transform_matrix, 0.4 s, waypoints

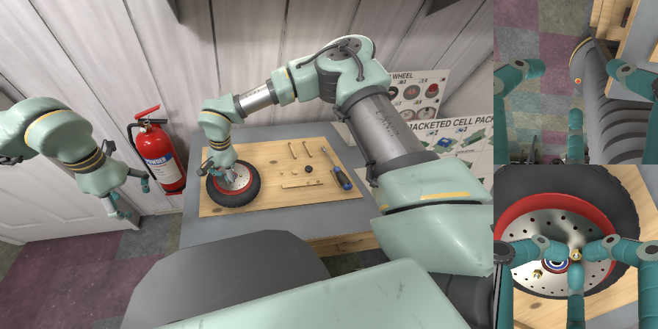R 471 -23 76, 0 0 -100, 97 26 0, 16, tips 0 -16 133, 14 8 133, -14 8 133. L 393 241 148, 1 0 -100, 54 -84 0, 70, tips 0 43 147, 37 -21 147, -37 -21 147. Base. Head -13 49. Camera 102 -15 560, 63 -14 -76, -22 -98 0
right matrix: -0.261 0.965 0.002 0.471 0.965 0.261 -0.002 -0.023 -0.003 0.002 -1.000 0.076; gripper: 0.016; thumb: 0.000 -0.016 0.133; index: 0.014 0.008 0.133; middle: -0.014 0.008 0.133
left matrix: 0.841 0.541 0.005 0.393 0.541 -0.841 -0.001 0.241 0.004 0.004 -1.000 0.148; gripper: 0.070; thumb: 0.000 0.043 0.147; index: 0.037 -0.021 0.147; middle: -0.037 -0.021 0.147
base: 0.000 0.000 0.000
head: -0.220 0.861

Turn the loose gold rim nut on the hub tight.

right matrix: -0.337 0.941 0.001 0.471 0.941 0.337 -0.004 -0.022 -0.004 0.000 -1.000 0.077; gripper: 0.006; thumb: 0.000 -0.011 0.133; index: 0.010 0.006 0.133; middle: -0.010 0.006 0.133
left matrix: 0.841 0.541 0.005 0.393 0.541 -0.841 -0.002 0.241 0.003 0.004 -1.000 0.149
